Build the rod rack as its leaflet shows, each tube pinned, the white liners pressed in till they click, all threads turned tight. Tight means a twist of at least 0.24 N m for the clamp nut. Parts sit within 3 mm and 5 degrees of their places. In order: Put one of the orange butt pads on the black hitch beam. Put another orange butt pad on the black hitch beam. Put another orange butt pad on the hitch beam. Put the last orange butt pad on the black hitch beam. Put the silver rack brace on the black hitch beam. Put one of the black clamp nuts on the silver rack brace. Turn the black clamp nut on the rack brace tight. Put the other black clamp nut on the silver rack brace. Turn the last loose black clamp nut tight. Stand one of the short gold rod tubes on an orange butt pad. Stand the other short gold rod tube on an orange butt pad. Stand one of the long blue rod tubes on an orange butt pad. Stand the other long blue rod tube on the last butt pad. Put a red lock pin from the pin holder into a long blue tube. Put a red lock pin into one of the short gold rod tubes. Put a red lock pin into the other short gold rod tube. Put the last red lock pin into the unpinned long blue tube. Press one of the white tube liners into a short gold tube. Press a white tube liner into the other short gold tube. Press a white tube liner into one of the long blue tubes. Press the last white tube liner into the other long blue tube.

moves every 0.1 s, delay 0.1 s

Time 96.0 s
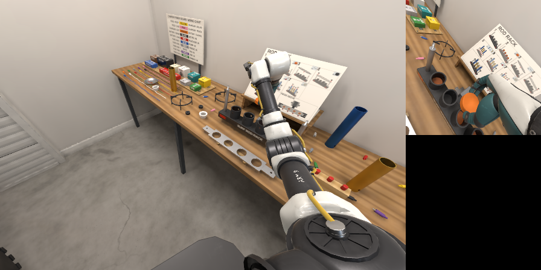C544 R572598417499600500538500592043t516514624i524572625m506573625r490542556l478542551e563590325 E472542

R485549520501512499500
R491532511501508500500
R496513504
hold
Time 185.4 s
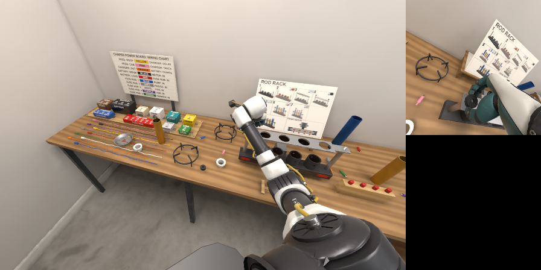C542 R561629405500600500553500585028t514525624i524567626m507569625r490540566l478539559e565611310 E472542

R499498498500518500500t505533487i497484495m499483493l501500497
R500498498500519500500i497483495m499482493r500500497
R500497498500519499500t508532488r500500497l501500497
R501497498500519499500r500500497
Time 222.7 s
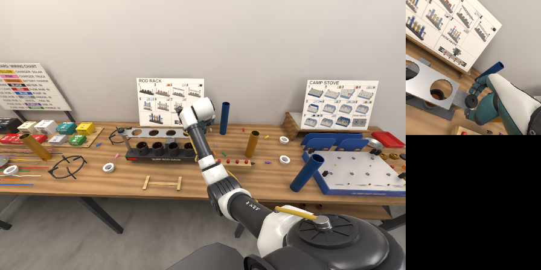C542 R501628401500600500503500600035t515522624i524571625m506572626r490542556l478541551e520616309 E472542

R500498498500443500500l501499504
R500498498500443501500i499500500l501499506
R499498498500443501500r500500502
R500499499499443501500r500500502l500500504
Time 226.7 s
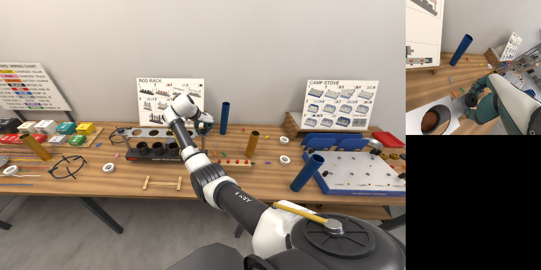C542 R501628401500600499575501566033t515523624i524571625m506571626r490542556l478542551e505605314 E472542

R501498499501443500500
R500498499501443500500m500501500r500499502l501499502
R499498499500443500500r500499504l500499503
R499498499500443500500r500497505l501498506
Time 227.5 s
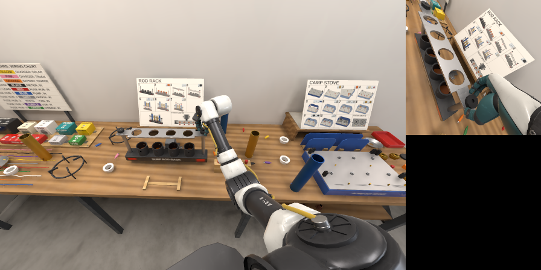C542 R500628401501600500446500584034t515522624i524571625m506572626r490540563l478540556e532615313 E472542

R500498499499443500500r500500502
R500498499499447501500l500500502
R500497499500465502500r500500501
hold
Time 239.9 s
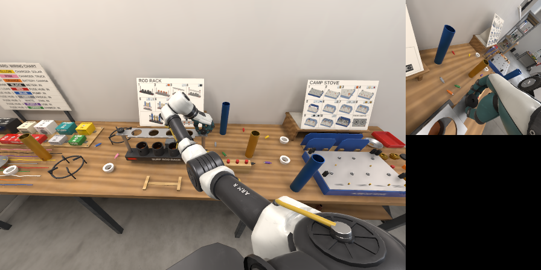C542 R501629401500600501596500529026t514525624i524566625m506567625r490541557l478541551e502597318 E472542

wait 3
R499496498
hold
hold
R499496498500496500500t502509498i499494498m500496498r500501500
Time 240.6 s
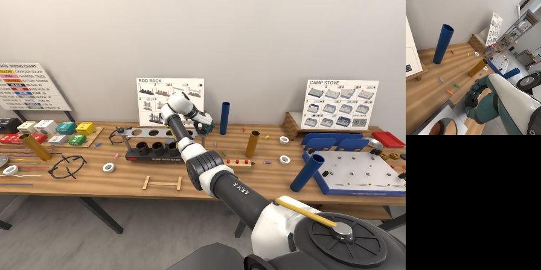C542 R501629401500600501596500528026t514525624i524566626m506567625r490542556l478542551e502596318 E472542

R499496498500489500500t500503500i500498500m500499500
R499496498500473500500t500499500i500501500m500501500r500499500
R499497498500458500500t499497500i500503500m500503500r500499500
R500498498500448500500t499496500i500503500m500503500
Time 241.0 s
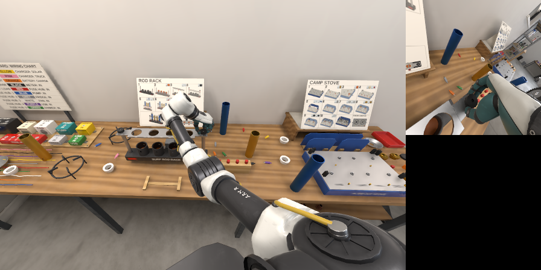C542 R501628401500600500587500549029t515524625i524568626m505569626r490542556l478542551e503600316 E472542

R500499498500444499500
R500499499500443499500t500499500m500501500
R500499499500443500500i500502500r500500503l500499503
R500498499501443500500m501501500r500499503
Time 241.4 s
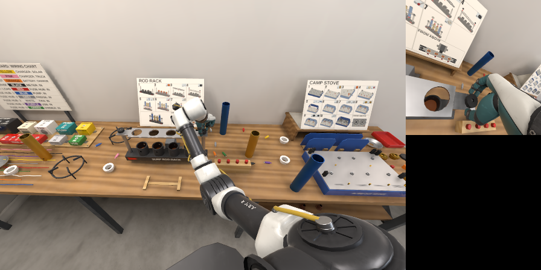C542 R501628402500600500531500595035t514521624i524570626m505571625r490542556l478542551e512613309 E472542

R500498498501443500500i499501500r500499507l501498506
R499498498500443500500l501499504
R500499498499444500500
R500498499499443500500r500500502l500500502
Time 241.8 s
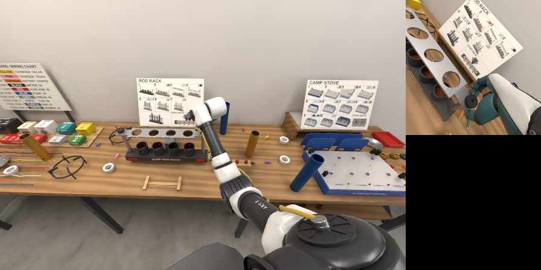C542 R500628401501600501457500590035t514522624i524572626m506572625r490540563l478539557e528617311 E472542

R500498499499443500500r500500502
R500498498499442501500r500500502l500500502
R500498498499445501500r500500502
R500498498500462501500
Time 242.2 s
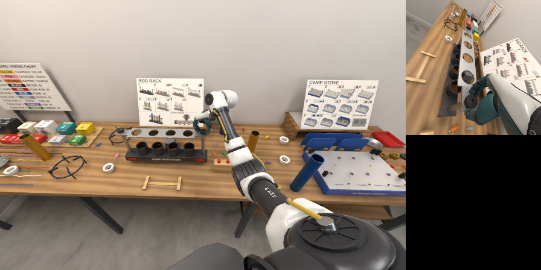C542 R500628401501600501407501536035t514522624i523572626m506572625r490540565l478539559e537608320 E472542

R499497498500482501500
hold
hold
hold
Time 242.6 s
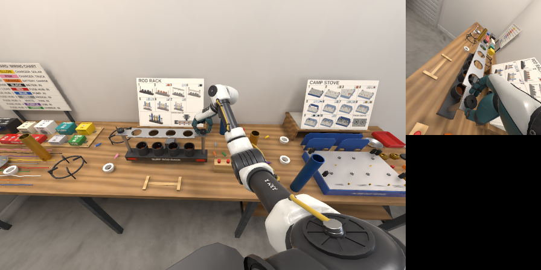C542 R500628401500600501401500512036t514521624i523572626m506572625r490540566l478540559e536600325 E472542

hold
R500499499
R500500499
hold
hold
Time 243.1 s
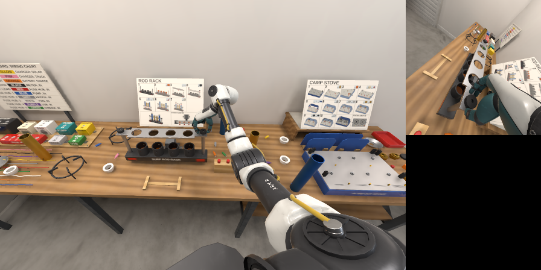C542 R500628401500600501401500512035t514521624i523572626m506572625r490540566l478540559e536600325 E472542

hold
R500498499500501500500t501505500i500494500m500495500
R500498499500502500500i500493500
R500498498500505500500t501505500i500493500m500495500
R499498498500509500500t500499500i500498499m500494500
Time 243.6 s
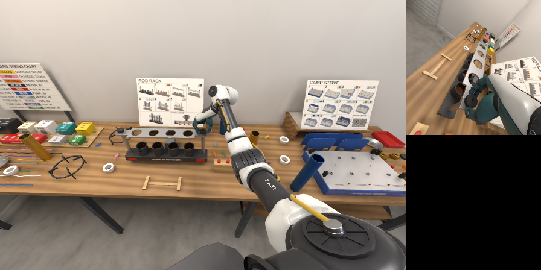C542 R501629401500600501401500514030t515524625i524568626m506568626r490540566l478540559e536600325 E472542

R500499498500526500500t500503499i500496499m500498499
R500499498500543500500t501509498i499494498m500497498r500500498l501500499
R500499497500554500500t502515497i499492498m500496498r500500497l501500497
R499498498500557500500t503515497i499491498m500494498
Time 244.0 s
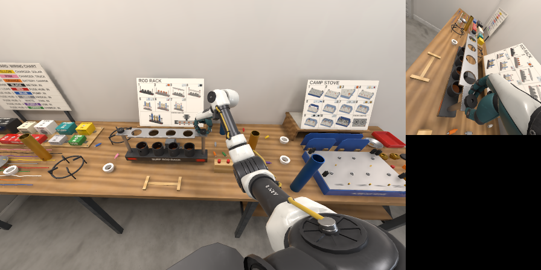C542 R501629401500600500410500543028t514524624i524567626m506567625r490540566l478540559e538607320 E472542

R499498498500557500500r500500497
R499498498500557500500t504513497r500500497l501501498
R499498498500557500500l501501498
R499498498500557500500r500500497l500501498
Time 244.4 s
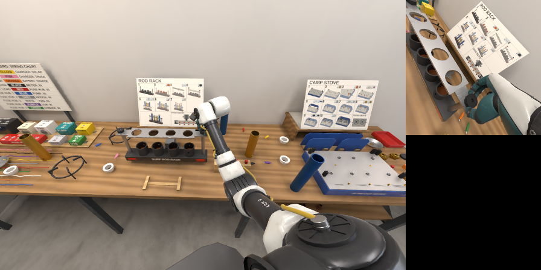C542 R501629401499600500464500593027t514525624i525567626m507567625r490540562l479540556e529616311 E472542

R498498498500557499500
R498498499500558499500t504513497r500501497l500500498
R498498499500557499500
R498498499500557499500m499494498r500501498l500501498
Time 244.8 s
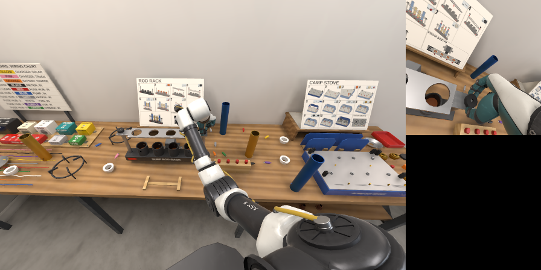C542 R501629402499600500539500592027t514525624i525567626m507567625r490540559l479541554e513614309 E472542

R498498499499555500500
R498498499499552500500r500501498
R499497499500536500500
R499497498500518499500
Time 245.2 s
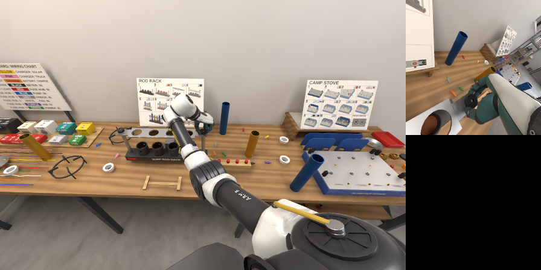C542 R501629402499600501586501550027t514525624i524566626m506567625r490541557l478542552e504601317 E472542

hold
hold
R499497499499496500500t504512497i498493498m500495498r500501500l500500499
R499497499499490500500t502505499i499497499m500498499l500500499
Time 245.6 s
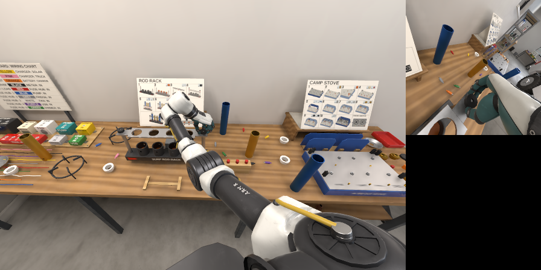C542 R501629401500600501596500528027t514525624i524566626m506566625r490542556l478542552e502596319 E472542

R498498499500474500500t500499500i500501500m500501500r500499500l500500501
R498498499500458500500t499497500i501502500m500503500r500499500l500500501
R499498498500447500500t499496500i501504500m500504500
R500498498500444500500i500503500
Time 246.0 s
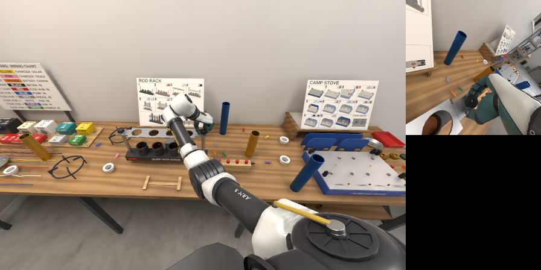C542 R501629401500600500587500549029t515524624i524568626m506568625r490542556l478542551e505604314 E472542

R501499498501444499500t500499500
R500499499501443499500i499502500m500501500r500499502l500500501
R500499499500443500500t501501500r500499506l501498505
R500498499500443500500i500501500r500499505l501499503
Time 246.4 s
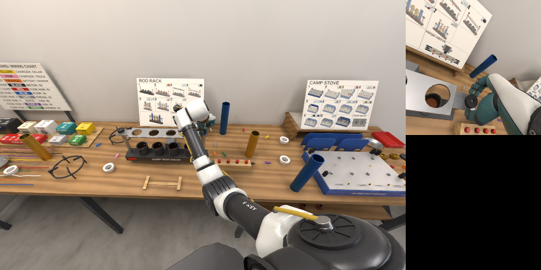C542 R501629402500600500523500597035t514521624i524571626m506571625r490541557l478542552e516615308 E472542

R500498498500443500500l501497504
R499498498500443500500r500500502l501498503
R499498498500443500500i500499499r500500502l500499504
R500498499499443500500
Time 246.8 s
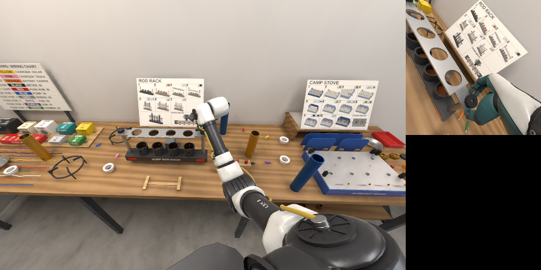C542 R501629402501600501458500591035t515522624i524572626m506572625r490540562l479539556e531616312 E472542

R500499498499443500500r500500502
R500498499499445501500r500500502
R500497498499462501500
R500497498499482501500r500500502
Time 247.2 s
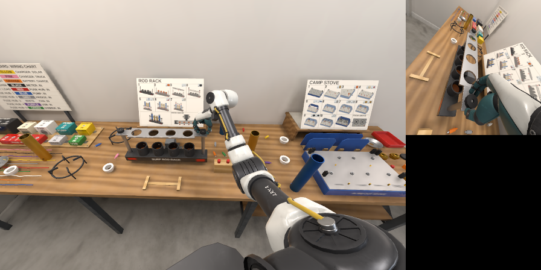C542 R500629401501600501404501528035t515522624i524571625m506572625r490540564l478539559e537604323 E472542

R500498497500496500500
hold
hold
R500498499500501500500t500505500i500496500m500495500
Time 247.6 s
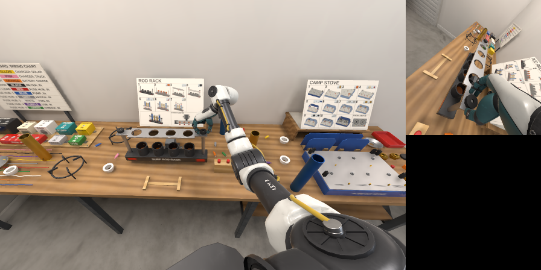C542 R500629401500600501401500513035t515522624i524571625m506572625r490540566l478539559e536601325 E472542

R500498499500503500500
R499498499500505500500t500505500m500495500
R499498498500510500500t500499500i500501500m500495500
R499499498500525500500t500505499i499499500m500498499r500500499
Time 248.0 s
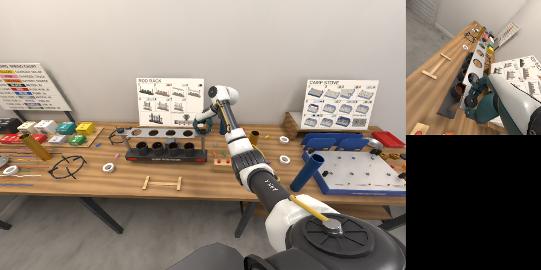C542 R501629401500600501401500516029t515524625i524568625m506568626r490540566l478539559e536601325 E472542

R500499498500543500500t501510497i499497499m500497498r500500497l501501498
R500499498500554500500t502512497i499496499m500496498
R499498498500557501500t503512497i499496499m500495498r500500497l501501497
R498498498501557501500t503512498i499495499m500493498r500500497
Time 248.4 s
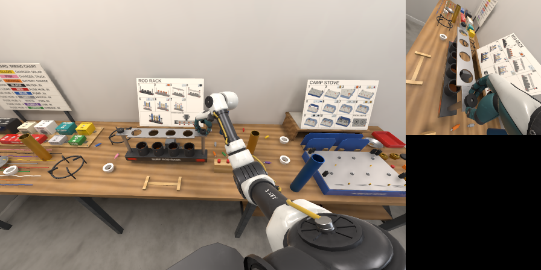C542 R501629401501600500414500552028t514525624i524568625m506568625r491540565l479539559e537611317 E472542

R498498498501558500500i499494499l500500498
R498498499500557500500r500500497l500500498
R498498499500557500500t503512497r499500497l500500498
R498498499500557500500l500500498
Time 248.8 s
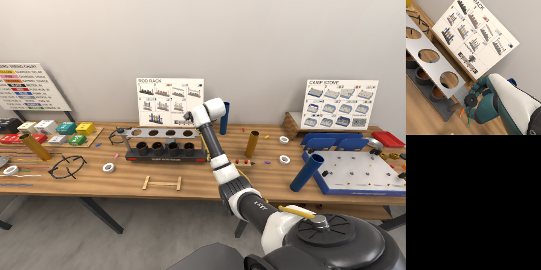C542 R501629401500600500483500598027t514525624i523568625m506567625r491540561l479540555e525617309 E472542

R498498499500558499500t503513497i500495499r500501497l500501498
R498498499500558499500
R498498499500558499500r500501498l500501498
R498498499500555500500
